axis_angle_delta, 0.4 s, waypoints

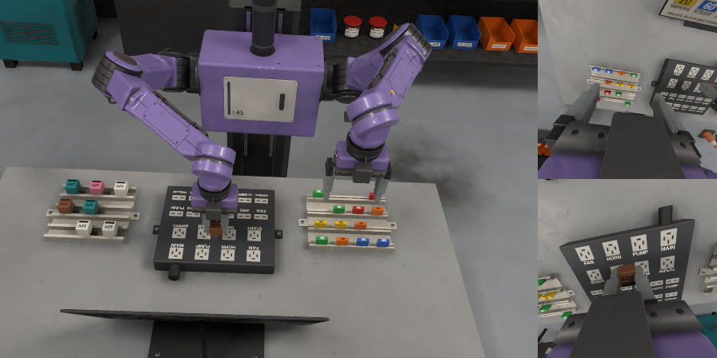R 538 -81 108, -1 -1 -100, 2 -100 1, 28. L 548 203 257, 0 0 -100, 0 -100 0, 94. Base. Camera 1230 15 1030, -68 2 -74, -3 100 5

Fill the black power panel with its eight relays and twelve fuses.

right position: 2.9 8.3 -1.0; rotation: 0.48 -0.87 -0.05 0.6; gripper: 1.8
left position: 0.0 0.0 0.0
base: 0.0 0.0 0.0
